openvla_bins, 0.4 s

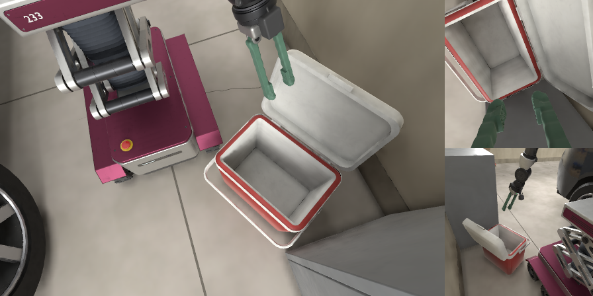R 118 -133 504, 40 53 75, 79 -61 1, 33. Camera 1076, -8 -35 -93

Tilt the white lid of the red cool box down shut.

185 95 161 112 138 109 87
